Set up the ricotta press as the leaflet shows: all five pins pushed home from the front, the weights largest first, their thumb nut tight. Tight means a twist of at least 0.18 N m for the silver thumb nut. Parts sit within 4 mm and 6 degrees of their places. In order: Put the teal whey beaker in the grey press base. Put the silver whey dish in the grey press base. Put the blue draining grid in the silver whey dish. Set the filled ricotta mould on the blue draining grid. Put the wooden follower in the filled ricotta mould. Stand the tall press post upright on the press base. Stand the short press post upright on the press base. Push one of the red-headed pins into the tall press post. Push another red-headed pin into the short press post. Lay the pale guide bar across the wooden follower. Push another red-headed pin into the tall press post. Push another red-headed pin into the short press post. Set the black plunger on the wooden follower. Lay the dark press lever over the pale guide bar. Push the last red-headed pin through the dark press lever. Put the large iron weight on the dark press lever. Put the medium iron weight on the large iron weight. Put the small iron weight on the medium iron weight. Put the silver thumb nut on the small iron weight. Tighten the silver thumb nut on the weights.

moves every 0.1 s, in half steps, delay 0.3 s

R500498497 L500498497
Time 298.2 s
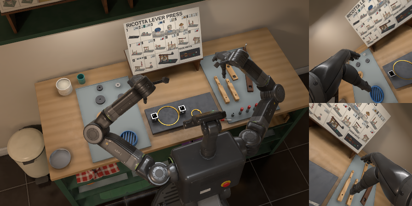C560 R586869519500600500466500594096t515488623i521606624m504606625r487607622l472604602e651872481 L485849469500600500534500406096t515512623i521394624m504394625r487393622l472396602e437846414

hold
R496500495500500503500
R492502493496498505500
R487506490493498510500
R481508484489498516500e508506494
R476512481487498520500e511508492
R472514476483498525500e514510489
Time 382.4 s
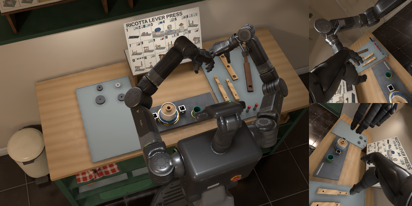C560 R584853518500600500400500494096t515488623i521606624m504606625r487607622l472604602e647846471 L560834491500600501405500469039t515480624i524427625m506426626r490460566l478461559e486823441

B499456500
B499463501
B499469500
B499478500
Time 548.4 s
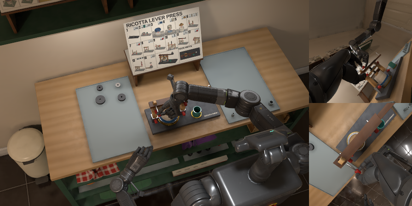C560 R508879455427564476559577526002t516535624i516559625m506545563r490543556l478542551e605834444 L494889411538535585453587485016t515475624i515431626m507456574r490460566l478461559e499883302

R498498511e489484498
R500498510e492486499
R498498511e490488497
R499496508e490488497
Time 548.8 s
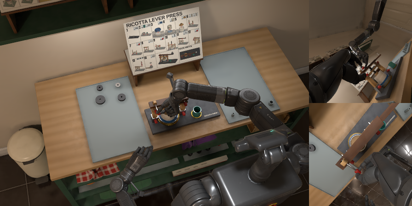C560 R507879458427564476559577526002t516535624i516559625m506545563r490543556l478542551e604831444 L494889411538535585453587485016t515475624i515431626m507456574r490460566l478461559e499883303

R500498510
R500498510
R498498511
R498498511
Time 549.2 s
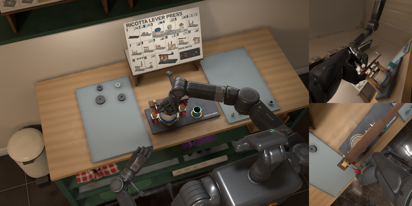C560 R507879460427564476559577526002t516535624i516559625m506545563r490543556l478542551e602828444 L494889411538535585453587485016t515475624i515431626m507456574r490460566l478461559e499883303

R498498511
R500498510
R500498510
R500498510
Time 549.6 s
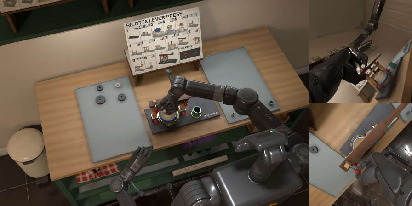C560 R506879462427564476559577526002t516535624i516559625m506545563r490543556l478542551e601828443 L494889411538535585453587485016t515475624i515431626m507456574r490460566l478461559e499883303

R498498511
R498496511
R499496508
R499498506
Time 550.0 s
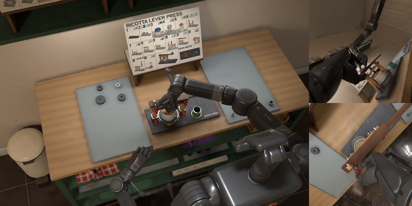C560 R505880464427564476559577526002t516535624i516559625m506545563r490543556l478542551e599828442 L494889411538535585453587485016t515475624i515431626m507456574r490460566l478461559e499883303

R501498504
hold
R503498498
R504498495
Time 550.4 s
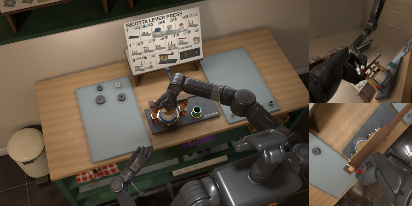C560 R505879466427564476559577526002t516535624i516559625m506545563r490543556l478542551e598827441 L494889411538535585453587485016t515475624i515431626m507456574r490460566l478461559e499883303

R504498495
R505498496
R505498496
hold
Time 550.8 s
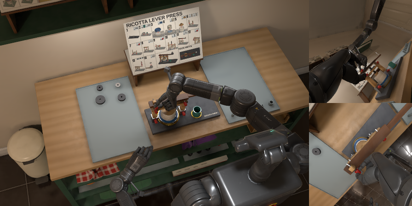C560 R505879466427564476559577526002t516535624i516559625m506545563r490543556l478542551e598828441 L494889411538535585453587485016t515475624i515431626m507456574r490460566l478461559e499883303

hold
hold
Rt502511496i502488496 L497492510494498502500
Rt500501500i500499500 L489486523488498504500
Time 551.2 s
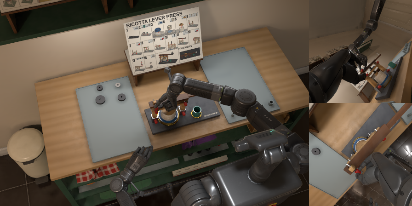C560 R505879466427564476559577526002t516535624i516559625m506545563r490543556l478542551e598828441 L494889411538535585453587485016t515475624i515431626m507456574r490460566l478461559e499883303

Rt500499500i500501500 L478474541478496507500
Rt500499500i500501500 L470466557470494510500
Rt500499500i500502500 L466460568464492512500e411438531
Rt500498500i500502500 L464460572462492513500e404424542
R508494494t500493500i499507500m500498503r500500503l500498503 L462460570462492513500e405414550
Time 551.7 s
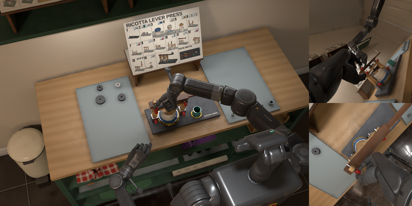C560 R505879466427564476559577526004t516534624i516561625m506545563r490543556l478542551e598828441 L492887415536543583451584477016t515475624i515431626m507456574r490460566l478461559e494881304

R517488490i499508499m500499503r500499504l500499503 L461460571461490511500
R531478482i499505500m500499507r500498507l501498506 L464460572461490511500
R541466475i500501500m500500506l500499504 L462458570462490513500
R541450472m500500504r500500503l500500503 L462460570462490513500
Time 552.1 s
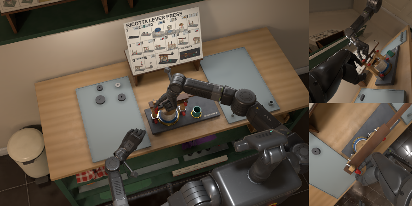C560 R505879465427564476559577526009t515531624i516564625m506545563r490543557l478542551e599828442 L484881429528565570447572455016t515475624i515431626m507456574r490460566l478461559e476867312

R537434475m500500502r500500502l500500502 L461460569461490514500
R526418481m500500502r500500502e517452512 L462462570461490511500
R514404489m500500502 L461462571461490511500
R506396495m500500502r500500502l501500501 L462464573462490513500
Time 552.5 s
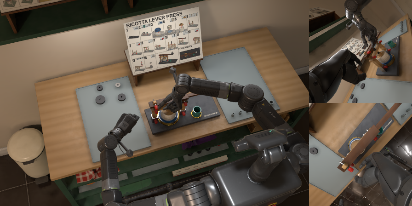C560 R512873461427564476558577526015t515526624i515569625m506544570r490541563l478540557e608826447 L475874443519584551445552435016t515475624i515431626m507456574r490460566l478461559e464852328

R503392498m500500502 L462460573461492514500
R503392498 L464462572462492513500
R503394498l500499501e484438485 L468464568467492512500
R505398496e486420481 L478472551473494510500
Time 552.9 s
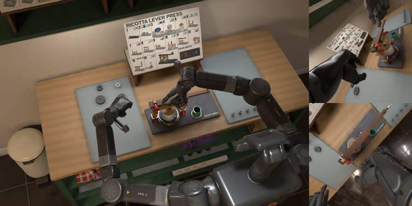C560 R515855459427564476559577526015t515526624i515569625m507543572r490541565l478540558e611816449 L466868456510596527447528420016t515475624i515431626m507456574r490460566l478461559e463846352

R504404495e489414476 L487480532482496509500
R503422498e489428476 L494488515
R502448496e490450480
R502474499
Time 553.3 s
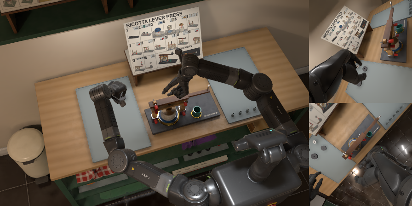C560 R515835459427564476559577526015t515526624i515569625m507543574r490541566l479539560e609803446 L459862469502600504450505414016t515475624i515431626m507456574r490460566l478461559e470833377

hold
hold
hold
hold
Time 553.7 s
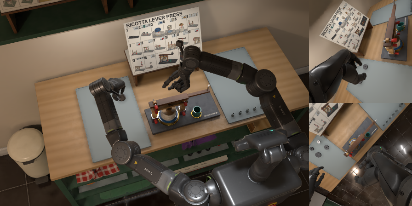C560 R515823458427564476559577526015t515526624i515569625m507543574r490541566l478539560e608792442 L458861471500600500450500413016t515475624i515431626m507456574r490460566l478461559e472829382

hold
hold
R504498495 L505496494
L508494494
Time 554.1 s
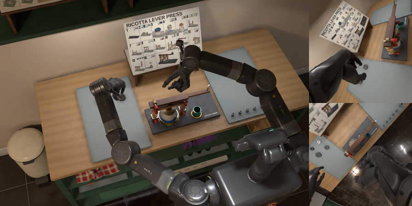C560 R515823459427564476559577526015t515526624i515569625m507543574r490541566l478539560e608792442 L458861471500600500450500413016t515475624i515431626m507456574r490460566l478461559e472829382

R505496496
hold
hold
hold
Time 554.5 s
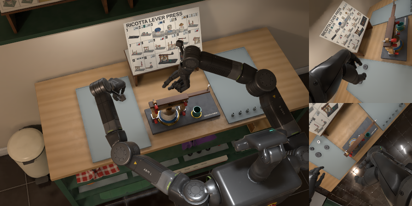C560 R515823458427564476559577526015t515526624i515569625m507543574r490541566l478539560e608792442 L458860470500600501450500413016t515475624i515431626m507456574r490460566l478461559e472830381

B502501500
B510505500
L502498499 B522512500
B534518500
B543522500
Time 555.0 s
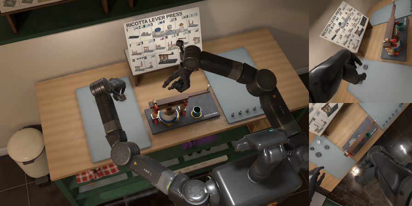C560 R515823458427564476559577526015t515526624i515569625m507543574r490541566l478539560e608792443 L458860470500600501450500413016t515475624i515431626m507456574r490460566l478461559e472830381

B548524500
B548525500
B546524500
B539520500
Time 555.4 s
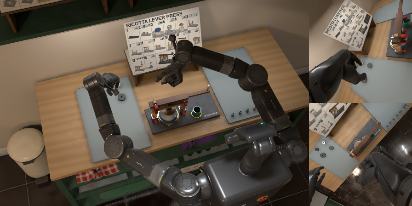C560 R505823468427564476558577526015t515526624i515569625m507543574r490541566l478539560e597792452 L448860480499600501450500413016t515475624i515431626m507456574r490460566l478461559e461829391

B529514500
B517509500
hold
L510494493500500500500
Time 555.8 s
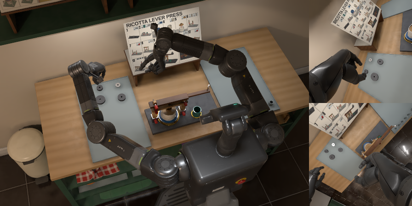C560 R487824484427564476559577526015t515526624i515569625m507543574r490541566l478539560e582792467 L430861496500600500450500413016t515475624i515431626m507456574r490460566l478461559e445830405

hold
L503498500
hold
hold
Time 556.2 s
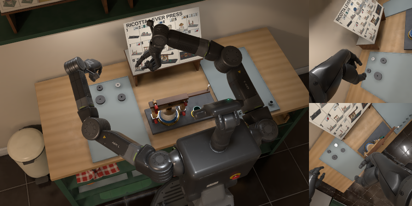C560 R485823486427564476558577526015t515526624i515569625m507543574r490541566l478539560e579791471 L428860498500600500450500413016t515475624i515431626m507456574r490460566l478461559e441830408

hold
hold
hold
hold
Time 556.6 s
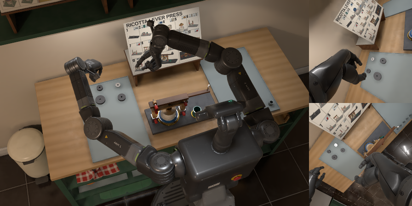C560 R484823486427564476559577526015t515526624i515569625m507543574r490541566l478539560e578792470 L428861498500600500450500413016t515475624i515431626m507456574r490460566l478461559e442829409

hold
R502500499 L503500500
R502508499e492524503 L503506500e505514506
R504520499e490546507 L503518498e506532508
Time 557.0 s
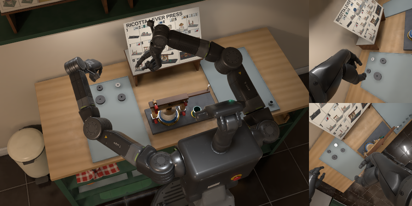C560 R485823486427564476558577526015t515526624i515569625m507543574r490541566l478539560e578792470 L428860498500600500450500413016t515475624i515431626m507456574r490460566l478461559e441829409

R504534499e489566508 L505532496e507550510
R504542499e489572508 L503542498e506556508
R502554499e490578510 L504552499e504560509
R502548499e492566509 L502548499e503554508
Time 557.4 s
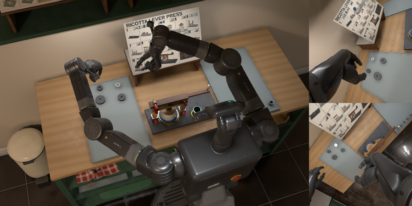C560 R484825486427564476559577526015t515526624i515569625m507543574r490541566l478539560e577796471 L428862498500600500450500413016t515475624i515431626m507456574r490460566l478461559e442832410

R503538498e492554506 L502538499e500548507
R504534499e492552506 L503534498e499548506
R503538498e490554507 L503538498e499548506
R502536499e492550506 L503534498e498544507
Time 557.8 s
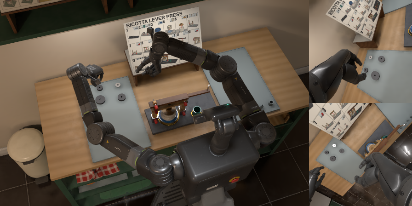C560 R484835486427564476559577526015t515526624i515569625m507543574r490541566l478539560e576810473 L428873498500600500450500413016t515475624i515431626m507456574r490460566l478461559e443844411

R502534499e492548506 L504532499e498542507
R504536499e493550508 L503534498e498544507
R504534499497500500500e493548508 L502534499e498542507
R504530499e492544506 L502530499499500498500e496542508
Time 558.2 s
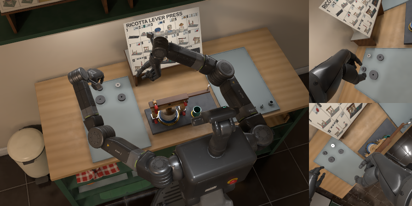C560 R484843486427564476558577526015t515526624i515569625m507543574r490541566l478539560e575821475 L428880498500600500450500413016t515475624i515431626m507456574r490460566l478461559e442854411

R502538499e490554510 L503538498e495550506
R502540499e490558510 L503540498e495554506
R502540499e490558510 L502538499e494554505
R503538498e490560513 L502538499e495556506
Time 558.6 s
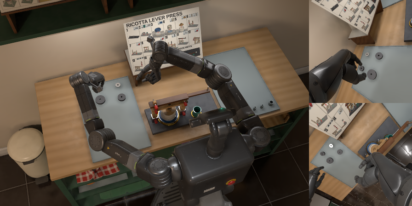C560 R484850487427564475559577525015t515526624i515569625m507543574r490541566l478539560e575830477 L428888498500600500450500413016t515475624i515431626m507456574r490460566l478461559e442863412

R503542498e490564513 L503540498e495560506
R503538498e488560511 L504536499e493556508
R503538498e487562512 L504536499e492558506
R504532495e484562512 L503532498501500502500e492558509
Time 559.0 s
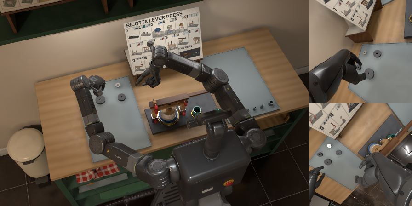C560 R484858487427564475559577525015t515526624i515569625m507543574r490541566l478539560e573843479 L428895498501600500450500413016t515475624i515431626m507456574r490460566l478461559e440875412

R504524495503500500500e482556509 L503522498e493552510
Re482538503 Le496532508
R505498496 L503496498
hold
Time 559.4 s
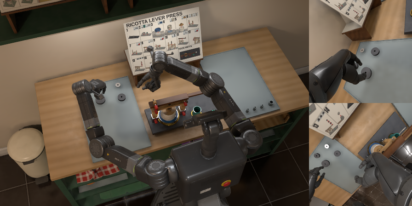C560 R484867487427564475559577525015t515526624i515569625m507543574r490541566l478539560e571855482 L428905498500600500450500413016t515475624i515431626m507456574r490460566l478461559e438887413

hold
hold
hold
hold
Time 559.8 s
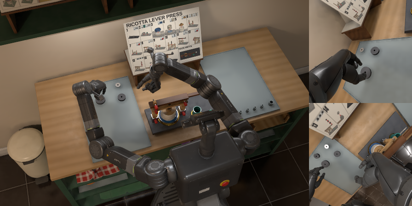C560 R485868486427564476559577526015t515526624i515569625m507543574r490541566l478539560e569860483 L428905498500600500450500413016t515475624i515431626m507456574r490460566l478461559e438891414

Lt500503501i500496501m499500503
Lt500514502i502484502m499498518
Lt500527501i504473501m498479541
Lt501531498i504471497m498453545
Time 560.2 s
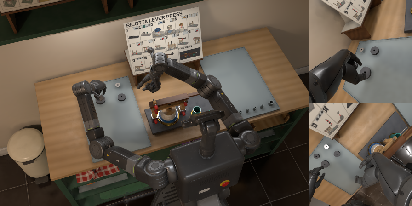C560 R485868486427564476559577526015t515526624i515569625m507543574r490541566l478539560e569860483 L428906498500600500450500413016t515475624i515431626m507456574r490460566l478461559e438891414

Lt501524497i506480496m501442529
Li505491497m502463508
Lm502481500
hold
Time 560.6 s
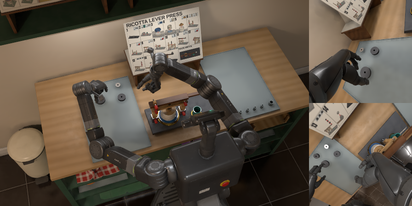C560 R485868486427564476559577526015t515526624i515569625m507543574r490541566l478539560e569860483 L428905498500600500450500413065t515500626i519404627m504436617r490460566l478461559e438891414

Lm500496500
hold
hold
hold
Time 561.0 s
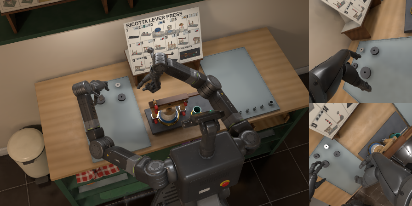C560 R485868486427564476559577526015t515526624i515569625m507543574r490541566l478539560e569860483 L428906498500600500450500413096t515512623i523399626m506395625r490460566l478461559e438891414

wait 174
R502488499 L498508504t499493501i500501500m500502500
R502476499e496478495 L493522510t499488502i500507501m500507500
R501456502e502450493 L487542520t500486501i500511500m500512500
R501440504e507428490 L483554528t500494500m500512500
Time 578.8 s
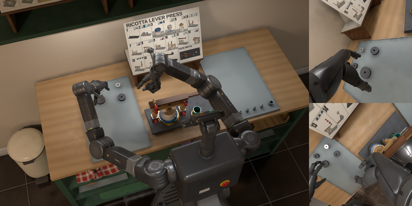C560 R485868486427564476559577526015t515526624i515569625m507543574r490541566l478539560e569860483 L428906498500600500450500413096t516512623i523396625m506394625r490460566l478461559e438891414

R502428506e502416483 L486550525t500496500m500505500
R505426506501498502500e502416479 L490534517t500498500m500505500
R514428509504494502500e512422479 L496516508t500496500m500501500e507498510
R530436513508490501500e528432487 Lt500489501i500504501m500505500r500500499l501500499e504500505
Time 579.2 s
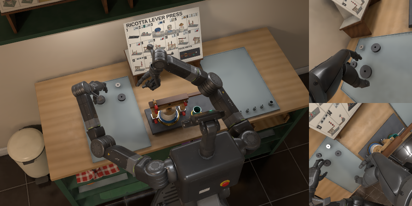C560 R484861487427564476559577526015t515526624i515569625m507543574r490541566l478539560e569851481 L425913502501600500450500413076t515498624i523409626m506406625r490460566l478461559e440891417

R552456519514482502500e551454505 Lt500497500i500502500m500502500r500501500l501500500
R569474523520474503500e579468519 Lt500503500m500501500r500500501
R579490526522468503500e592474524 Lr500500501l500500501
R582498524525466504500e598480522
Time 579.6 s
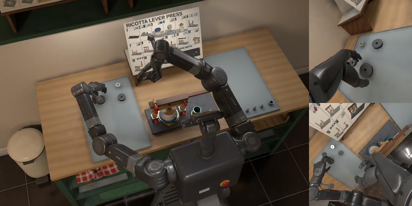C560 R485849489428564475558576529015t515526624i515569625m507543574r490541566l478539560e572836478 L423918505500600500450500413072t515496624i523408625m506409625r490460566l478461559e441891419

R581504522524466502500e592494519
R581504522524466502500
R579504523524466502500
R581504522525468504500
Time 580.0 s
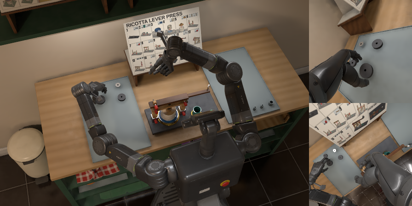C560 R501844494432567471547571552015t515526624i515569625m507543574r490541566l478539560e591830482 L424918505500600500450500413070t515496625i523410625m506411625r490460566l479461560e441891419

R583506521525468504500
R583508518524466502500
R582512516526466501500
R582514514524466502500
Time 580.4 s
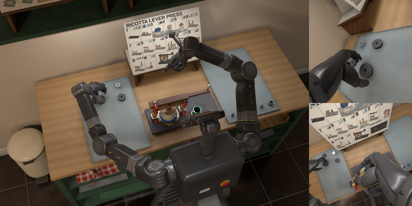C560 R517846499438571467531561573015t515526624i515569625m507543574r490541566l478539560e608833486 L423919505500600500450500413071t515496625i523410625m506411625r490460566l479461560e441891419

R586516511524468502500e590536490
R589518509524468502500e592536484
R588524504524466502500e589544479
R590528503524466502500e589560476
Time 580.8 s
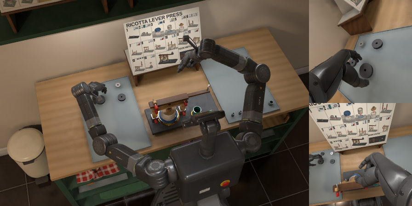C560 R533849503444576466511547587015t515526624i515569625m507543574r490541566l478539560e626840487 L423919505500600500450500413071t515496625i523410625m506411625r490460566l479461560e441891419

R587530500525466504500e586558468
R590534498525468504500e591552455
R591538492524468502500
R593542488524466502500
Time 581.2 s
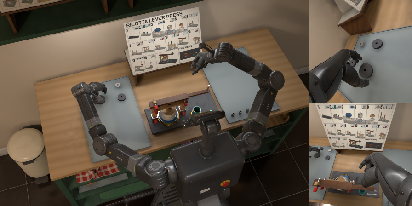C560 R551854504451580467489532594015t515526624i515569625m507543574r490541566l478539560e644849483 L424919505500600500450500413071t515496625i523410625m506411625r490460566l479461560e441892419

R591548485524466502500
R590548483524466502500
R590548480524466502500
R590550480524466502500
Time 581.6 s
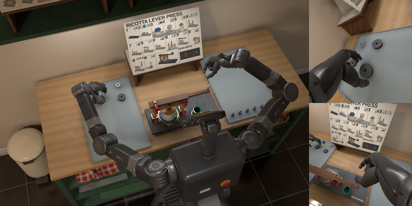C560 R570862504456585471467515593015t515526624i515569625m507543574r490541566l478539560e663859472 L424918505500600500450500413071t515496625i523410625m506411625r490460566l479461560e441891419

R592552479525466504500
R592554479525466504500
R593554478524466502500e538492397
R592554479524466502500 L499498498
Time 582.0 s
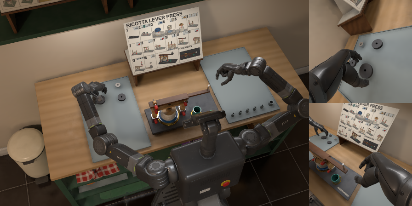C560 R588873501461589476445499584015t515526624i515569625m507543574r490541566l478539560e680864452 L424918505500600500450500413071t515496625i523410625m506411625r490460566l479461560e441891419

R590552480524468502500
R586548481524470502500
R566538485518476501500e508508454
R544526489513484500500
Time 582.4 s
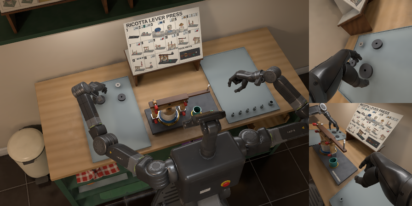C560 R607884497463591482428484568015t515526624i515569625m507543574r490541566l478539560e688863430 L424918505500600500450500413071t515496625i523410625m506411625r490460566l479461560e441891419

R521512494
R506502495502496499500
hold
hold
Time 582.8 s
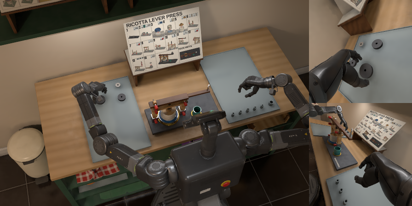C560 R621892495464593488419475552015t515526624i515569625m507543574r490541566l478539560e690864420 L424918505500600500450500413071t515496625i523410625m506411625r490460566l479461560e441891419

hold
hold
hold
R496498498 L497498500
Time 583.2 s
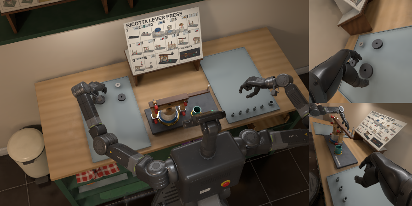C560 R622893494464593488418475551015t515526624i515569625m507543574r490541566l478539560e690864420 L424918505500600500450500413071t515496625i523410625m506411625r490460566l479461560e441891419

hold
L497498500
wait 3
R499500498 L500500497
Re500490500 Le503494498
